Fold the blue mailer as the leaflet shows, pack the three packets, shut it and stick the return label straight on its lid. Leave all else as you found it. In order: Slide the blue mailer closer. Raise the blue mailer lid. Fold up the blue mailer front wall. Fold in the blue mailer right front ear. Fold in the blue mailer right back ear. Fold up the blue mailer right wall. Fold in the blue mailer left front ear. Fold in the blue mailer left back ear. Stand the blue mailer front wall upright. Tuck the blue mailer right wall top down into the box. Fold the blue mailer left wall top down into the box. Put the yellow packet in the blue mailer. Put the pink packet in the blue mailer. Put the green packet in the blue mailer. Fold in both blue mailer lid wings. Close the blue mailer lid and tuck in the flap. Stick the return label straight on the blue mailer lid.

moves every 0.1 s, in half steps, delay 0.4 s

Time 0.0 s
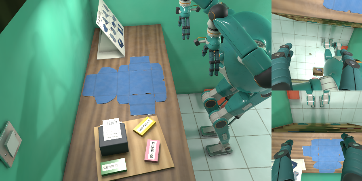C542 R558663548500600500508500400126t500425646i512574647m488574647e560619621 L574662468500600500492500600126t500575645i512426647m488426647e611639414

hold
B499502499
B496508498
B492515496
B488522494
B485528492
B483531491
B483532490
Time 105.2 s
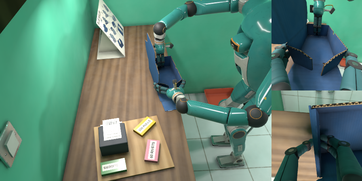C542 R525717546501600497514497401013t500487645i512516646m488517646e576657603 L536714495485523596599497516126t500576643i512424644m488424644e611687408

Rm500499500 Lt500495503i500502502m500506503
Lt500496502i500501501m500505502
Lt500497501m500504501
Lt500498501i500501500
Lm500503501
Lt500499501i500501500m500502501
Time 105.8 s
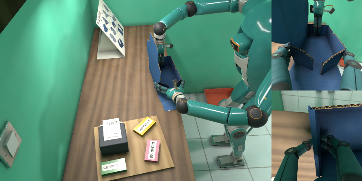C542 R525718546501600497514497401014t500486645i512516646m488517646e576657603 L536714495485523596599497516126t500578644i512424645m488424646e611687408

L500502498t500499500i500500501m500501500
L502500496t500500499i500499500m500499500
L502500494t500501499i500498499m500498499
Rt500504499 L500500494t500503498i500497498m500497498
Lt500504497i500496497m500496497
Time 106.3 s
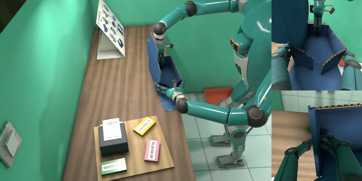C542 R525718546501600497514497401014t500486645i512516646m488517646e576657603 L536714495485523596599497516126t500580643i512423645m488424645e611687408

Ri500498499 Lt500508495i500491494m500491494
L500498498t500507495
Rm500498499 Lt500505497i500496497m500495497
L500500500t500501500m500499500
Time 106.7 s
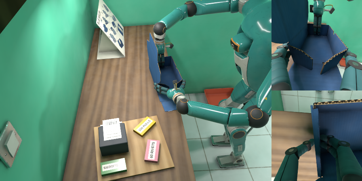C542 R526717546501600497514497401012t500488645i512516646m488517646e576657603 L536714494485523596599497516126t500582641i512420643m488421643e612687407

Rm500498500 Lt500498501
hold
hold
L499502508
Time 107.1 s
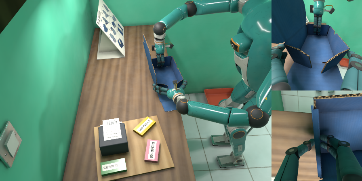C542 R525717546501600497514497401011t500488645i512516646m488517646e576657603 L536714494485523596599497516126t500589636i512413639m488413639e612687407

R500502500 L497502514
R500504500 L495502518
R500504500 L495502516t500502499m500503501
L497502510t500498502i500504502m500506503
Rt500503499i500498500 Lt500494504i500507504m500508504
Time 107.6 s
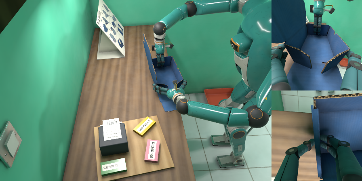C542 R525717546501600497514497401011t500488645i512516646m488516647e576657603 L536714494485523596599497516126t500587638i512413639m488414639e612687407

Lt500491505i500508504m500508504
Lt500493503i500505502m500505502
Lt500496502i500503502m500503502
Lt500499501i500500501m500501501
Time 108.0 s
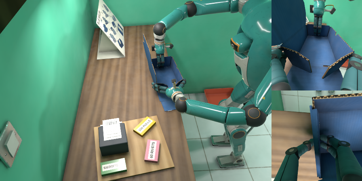C542 R525718546501600497514497401011t500488645i512516646m488516646e576658603 L535714497485523596599497516126t500589637i512413638m488416640e610688409

Lt500501499i500499500m500500501
L502502506t500502499i500499500m500499500
L501502512
Li500499500
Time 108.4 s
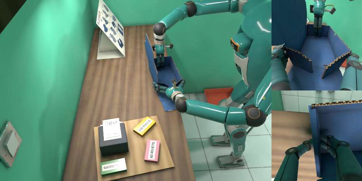C542 R525718546501600497514497401012t500487645i512515646m488516646e576658603 L535714497485523596599497516126t500583640i512418641m488420642e610688409

hold
Lt500499501
Li500501500
Lm500500499
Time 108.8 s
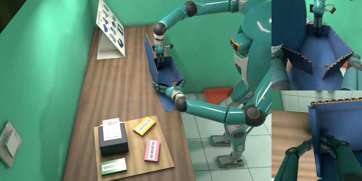C542 R525718546501600497514497401012t500487646i512515646m488516646e576658603 L535715499485523596599497516126t500587638i512415640m488418642e610688409

L500500502500498500500
Lt500499501
Ri500499500 L500500502
Rt500507497i500497499m500497499 Lm500500501
R500500500496496500500t500516493i500491497m500491497 Lt500498501
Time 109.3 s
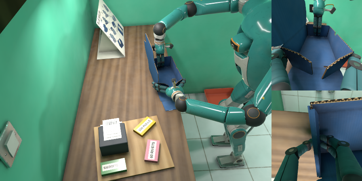C542 R525718546501600497514497401012t500487646i512515646m488516646e576658603 L535715499485523596599497516126t500588638i512414640m488418642e610688410

R500500502492494499500t500524487i500484493m500484493
R500498504488496499500t500527484i500482491m500482492
R500498502486498497500t500525485i500482492m500483493 Lm500501500
R500498500486500497500i500482492m500483493
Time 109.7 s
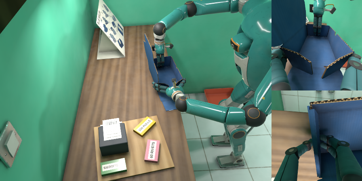C542 R525718546501600497515497401011t500487645i512515646m488516646e576658603 L535715499485523596599496516126t500589637i512414639m488417641e610688409

R500498500488500499500
R502498502488500499500
R502498502488500497500
hold
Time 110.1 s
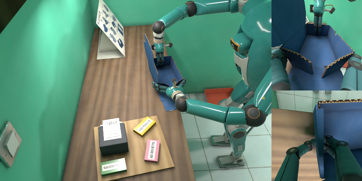C542 R525718547502599488517488402003t500492643i512512645m488512645e578659606 L535715499485523596599496517126t500589637i512414639m488417642e610688409

R500498498496500500500
R500500498t500523487i500480491m500482492
hold
Lt500496502m500501501
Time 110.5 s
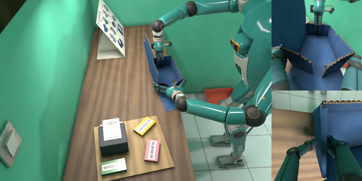C542 R525718547504598480516480403003t500492643i512512645m488513646e579660609 L535715499485523596599496516126t500589637i512414639m488418642e610688409

L500500500t500493504i500503502m500504502
L500500496t500493504
L500498494
R500500498502500500500 L500498494i500503502
R502502498514498501500
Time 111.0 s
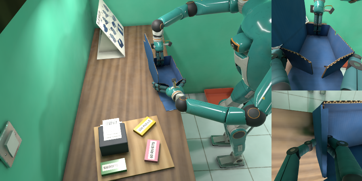C542 R525718547503598480516479404003t500492643i512512646m488513646e579660609 L535715499485523596599496516126t500588637i512414639m488418642e610688409

R502504498526498504500 L498500498
R500502496530500506500t500522487i500479489m500481491e483478465 L498500498m500504502e496492498
R500504496530500504500 Lt500494503i500505502m500506503
R500502500520500504500
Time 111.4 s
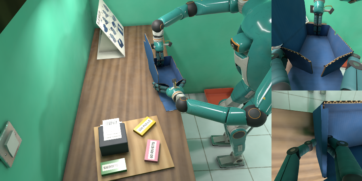C542 R525718547503598481516481403003t500493643i512513646m488513646e579660609 L536714498485523596599496517126t500586639i512415640m488419642e611688409

Ri500481490m500483492 Lt500492504i500505502m500508503
hold
hold
hold
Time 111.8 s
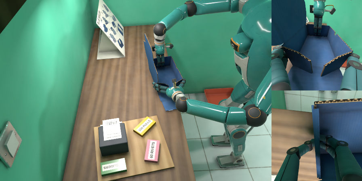C542 R525719547500600502517502402003t500492644i512512645m488512645e576656602 L535714498484523596599497517126t500585639i512416641m488419643e610687409

hold
R500500500 Lt500494503i500503502m500507503
Rt500519489i500485493m500488495
R500500500502500500500t500515492i500488495m500492497 L500500498
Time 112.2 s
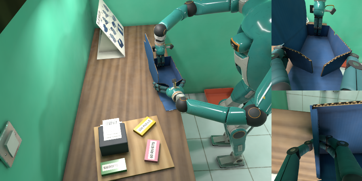C542 R525719547499600503517503402003t500492644i512512645m488512645e576656601 L535715498484523596599497517126t500583640i512418641m488421643e610687409

Rt500511494i500491496m500494498
R500500498502500500500t500509496i500492497m500496499
R500502498502500500500t500508497i500493498m500497500 Lt500496502m500505502
R500502498502500500500t500507497i500494498m500496499 Lt500497501i500501500m500504502
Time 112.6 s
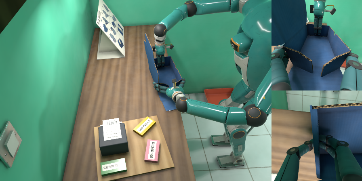C542 R525719547499600504517504402004t500492644i512512645m488513645e576656601 L535715498484523596599496517126t500582641i512419642m488422644e611687409

Rt500506497i500495498m500497499 Lt500499501i500499500m500503502
R500502500 Lt500501500i500498499m500502501
Rt500506498m500498500 Lm500502501
Rt500503499i500497500m500499500 Lt500501499i500501500m500501500
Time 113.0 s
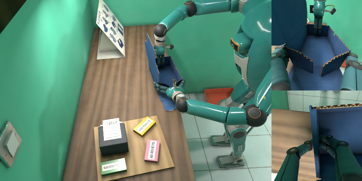C542 R525719547499600505517505402005t500491645i512513645m488513646e575656601 L535714497484523596599497517126t500582641i512419642m488423644e611687409

Rt500501500i500499500m500499500 Lm500499500
Rt500499500i500501500m500501500 Lt500501500i500500501
Rt500497500i500503500m500503500 Lt500500501
Rt500496500i500504500m500504500 Lt500497502i500501501m500503501
Rt500490500i500508500m500507500 Lt500497501m500502500
Rt500491500i500509501m500508500 Lt500496502i500504502m500504502
Rt500493500i500509501m500507500
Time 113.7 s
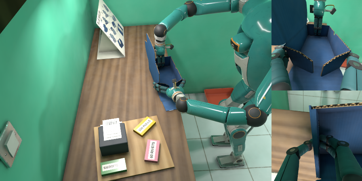C542 R525719547499600505517505402008t500489645i512514645m488514646e575656600 L535715497484523596599497517126t500585640i512418642m488420644e611687409

Ri500505501m500505500
Ri500501500m500503500 Lt500498501i500501500m500502501
Ri500499500
hold
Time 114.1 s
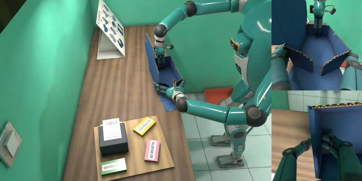C542 R525719547499600505517505402025t500480645i512522646m488522646e575656600 L535715497484523596599497517126t500583640i512419643m488421644e611687408

Rm500498500 Lt500499501
Ri500498500m500497500
Rt500499500
Rm500497500
hold
Rm500497500
hold
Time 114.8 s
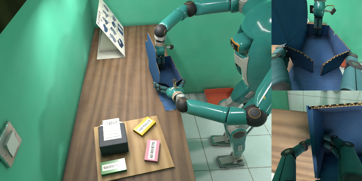C542 R525719547499600505517505402030t500479645i512525646m488525646e575656600 L535715497484523596599497517126t500584641i512420643m488422644e611687408

hold
R496498500494500528500
R494496500488498555500
R494494502485498567500
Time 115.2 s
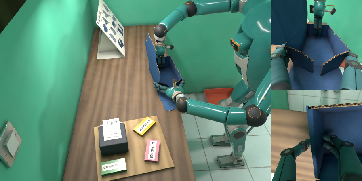C542 R525719547499600505517505402029t500478645i512524646m488524647e575656600 L535715497484523596599497517126t500584641i512420643m488422644e611687409

R492496499485498567500
R492498495485498565500
R494498496485498561500t500503500i500501500m500495500 Li500501501
R498496498491498539500t500499500m500495500
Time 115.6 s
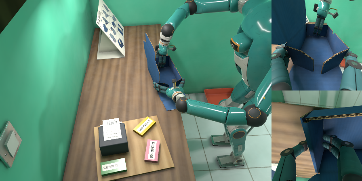C542 R524718547473596499517504401029t500478645i512524646m488523647e578657609 L535715497484523596599497517126t500583641i512420643m488422644e611687409

R500498500497498516500m500495500 Lm500501500
Rm500498500
R498502502t500513496i500492498m500493497
R498498504494500498500t500524491i500484495m500485494
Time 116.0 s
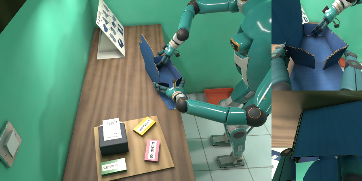C542 R522717546434574489517500401028t500477646i512525646m488520647e587664621 L535715497484523596599497517126t500583641i512420643m488422645e611687408

R500498506488500497500t500530486i500478492m500479491
R500498502488500499500t500524488i500484494
R502498496488500499500t500519491i500489496m500483493
R502498496488500497500i500492498m500482492
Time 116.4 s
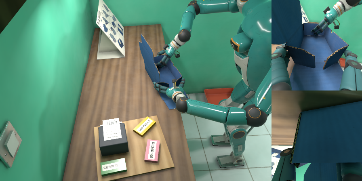C542 R521717546432572488517500401024t500479645i512522646m488517646e588665623 L535715497484523596599497517126t500584641i512420643m488423644e611687408

R502498498488498497500t500519491m500481492
R500498498488500499500i500492497
R500498498488500499500t500520490i500491496m500480491
hold
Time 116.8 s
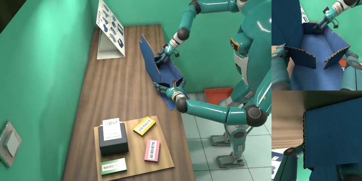C542 R521717547433572482517491402004t500489642i512508641m488511644e590665626 L536715497485523596599496516126t500586640i512420643m488423644e611687408

hold
R502498496
hold
R502498496500500500500
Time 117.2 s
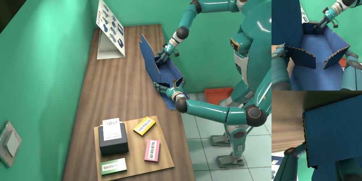C542 R521717547434571476517483403004t500489642i512508642m488512645e592666628 L536715497485523596599497516126t500586640i512420643m488423644e611687408

R512500495508502501500t500519491i500490495m500479490
R523500494516502501500
R527500492520500500500
R527502494520500500500
R518502495514500501500i500489494m500482491 Li500501500
Lt500494503
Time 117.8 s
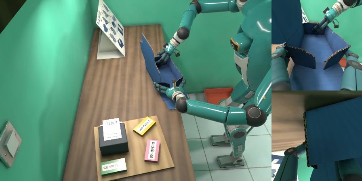C542 R523717547433572480516488402004t500489643i512508642m488511645e592666628 L536715497485523596599497516126t500586639i512420643m488423644e610687408

hold
hold
R498498496506500472500t500517492m500486494
R494498498510500445500t500512495i500493496m500490496
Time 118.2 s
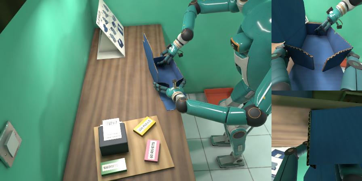C542 R527717547433573489516500401004t500488643i512509643m488509645e590665625 L536715497485523596599496516126t500588638i512419643m488422644e610687409

R492494495509498435500t500508498i500495498m500494498
R492498497509498433500t500505499i500497499m500496499
R492498497512500431500t500504499i500499500m500498500
R494498498511500437500t500503499i500501500m500499500
R498500496505498460500t500505499i500499500m500497500
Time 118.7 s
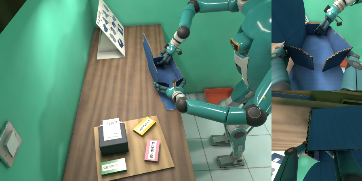C542 R526717547448585492516501401004t500488644i512509643m488509645e586661621 L536714497485523596599496516126t500587639i512419642m488422644e610687409

Ri500499500m500497500
R502500500t500505498i500500501m500498500
Rm500499500
Ri500501501 Lt500494504i500503502m500503502
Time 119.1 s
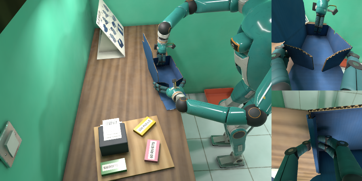C542 R526717547494600499517501401006t500486645i512509643m488510645e577655605 L536715497485523596599497516126t500587639i512419642m488422644e611687409

Ri500503501m500498499 L500500500t500490505i500506503m500506503
L502500500t500487506i500509504m500509504
Lt500486506i500510504m500510503
Lm500509503
hold
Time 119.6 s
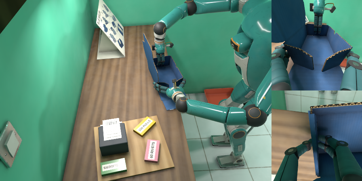C542 R526717547501600500518500402007t500486645i512510644m488509646e576655603 L536715497485523596599497516126t500587639i512419642m488422644e611687409

Lt500493504i500502501m500504502
Lt500496502i500499500m500502501
Ri500499500m500497499 Lt500497502m500501501
Rt500508497i500498500m500496499 Lt500498500m500501500
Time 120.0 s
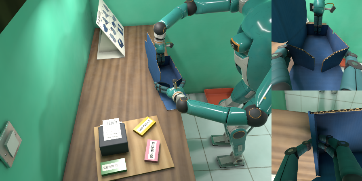C542 R526717547501600500518500402008t500486645i512513645m488509646e576655603 L536715497485523596599497516126t500581642i512425645m488426646e611687408

Ri500497500m500495499 L500500500t500500499m500500501
Rt500509497 Lt500501499i500499500m500499500
R498500500i500498499m500494498 L500498494t500491504i500498499
Rt500505499i500499500m500496499 L508494471t500487506i500501501m500503501
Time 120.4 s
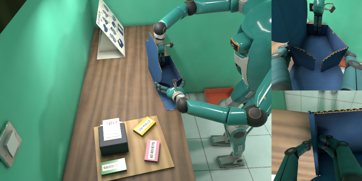C542 R526717547501600500518500402008t500486645i512512645m488509646e576655603 L536715497485523596599497516126t500581642i512424645m488425646e611687408

Rt500505498i500499499m500495498 L518488445t500484506i500506502m500507502
Rt500506498i500498499m500494498 L538478431t500487505i500511504m500512504
Rt500505498m500495498 L551466434500502504500t500489503i500508503m500508503
L553460460492506519500t500491501i500506502m500506502
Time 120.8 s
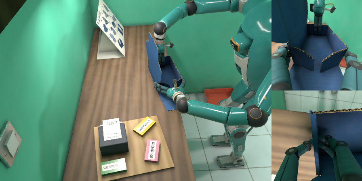C542 R526717547500600500518500402005t500488645i512511645m488510647e576655603 L536714496484523596599497517126t500579642i512423645m488423645e611687408

L547456488487508537500t500501497i500505499m500503498e539466459
L544454507482510553500t500498497i500508499m500506498
L545452520477514564500t500497498i500508499m500506498
L543452534477514568500t500493499i500509499m500509499
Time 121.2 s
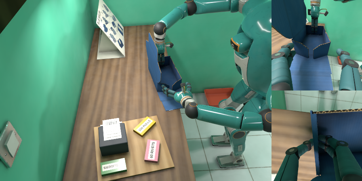C542 R526717547500600500518500402006t500488645i512511645m488510647e576655603 L545709482484523596599500516114t500563648i512431648m488433649e621683398

L532466533482510553500t500493499i500510499m500510499
L513484517492506523500t500494500i500510500m500511500
Lt500494500i500511500m500512500
Lt500494500i500512500m500512500
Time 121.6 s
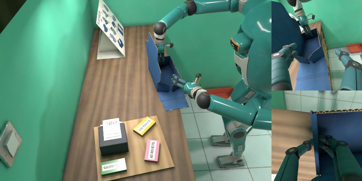C542 R525717547500600500518500402006t500488645i512511645m488510647e576655603 L555698484481530593590542505102t500559646i512440647m488440647e628676390

L500500500500500500500t500494500i500511500m500511500
Lt500493500i500505500m500505500
Lt500492500i500504500m500504500
Lt500497500i500501500m500501500
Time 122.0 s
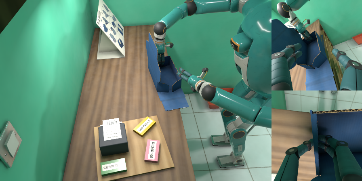C542 R525717547500600500518500402006t500488645i512511645m488510646e576655603 L557695487479532592582557499082t500551646i512453647m488453647e630674389

Lt500499500i500505500m500505500
Lt500498500i500501500m500501500
L505494514495502514500t500497500i500502500m500502500
R502500500 L520478550484508547500t500499500i500499500m500499500
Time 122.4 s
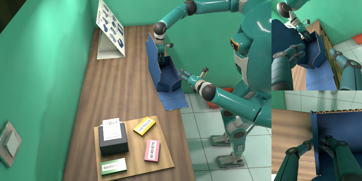C542 R525717547500600500518500402006t500488645i512511645m488510646e576655603 L557695488479532592582558499066t500543646i512460647m488461647e630674389

L528466576476514570500t500497500
L521470584476514572500t500498500
L511482583479512567500e442478520
L503490585481512563500e445518536
L495496584483514565500e454558555
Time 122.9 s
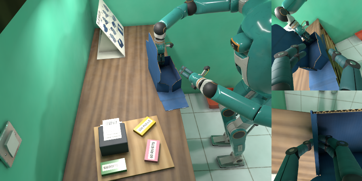C542 R526717547500600500518500402006t500488645i512511645m488510646e576655603 L559693492476533591572569494061t500541646i512463647m488463647e629673389

L487504583483514567500
L481508585482514571500
L477512582482514571500
L474516580482514571500
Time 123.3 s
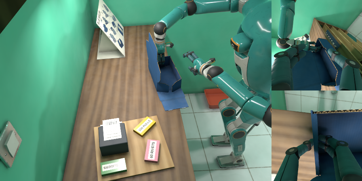C542 R526717547500600500518500402006t500488645i512511645m488510646e576655603 L562689511468533589527593475060t500539646i512462647m488462647e618672394

L472516574482512571500
L473516568482512571500
L473518562485512563500
L473518560488510551500
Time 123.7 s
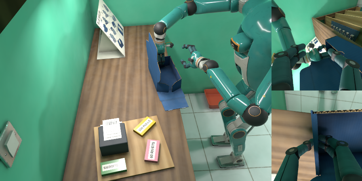C542 R526717547500600500518500402006t500488645i512511645m488510646e576655603 L558690529462526589474589463060t500539646i512462647m488462647e608685408

L471518556494506530500
L470516550
L480512530
hold
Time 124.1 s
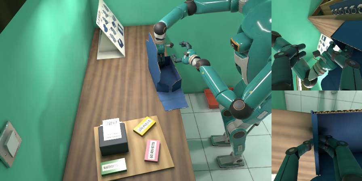C542 R526717547500600500518500402006t500488645i512511645m488510646e576655603 L552693545460516590430559459060t500539646i512462647m488462647e601689422

L500500500
hold
hold
hold
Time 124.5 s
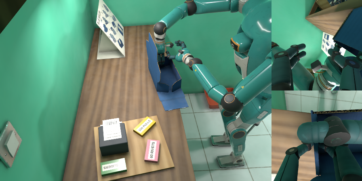C542 R526717547500600500518500402006t500488645i512511645m488510646e576655603 L546697555461513591422548460060t500539646i512462647m488462647e596690432

L497514492498502500500
L495526484498506500500
L495524488
L498518496
L502516500
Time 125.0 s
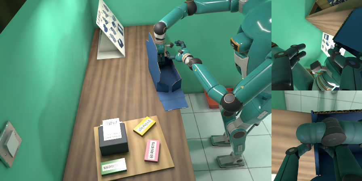C542 R526717547500600500518500402006t500488645i512511645m488510646e576655603 L546697555461514591422548460060t500539646i512462647m488462647e596690432

L502520500
hold
Lt500502500
Lt500503500
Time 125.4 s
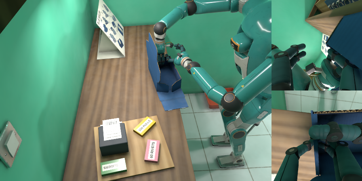C542 R526717547500600500518500402006t500488645i512511645m488510646e576655603 L545701553463514592421547461059t500538645i512462647m488462647e595688430

Lt500504500
hold
Lt500505501
L504518500
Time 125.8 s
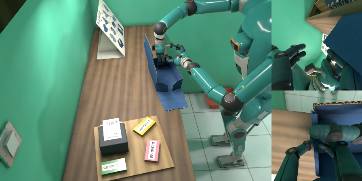C542 R526717547500600500518500402006t500488645i512511645m488510646e576655603 L545702553463513592420546461058t500537645i512462647m488462647e595689430

L504520500t500505501
Rt500506498i500497499m500494499 L502522498t500505501
Rt500505498 L502524498t500506501
Rm500495498
Rm500495498 Lt500507500
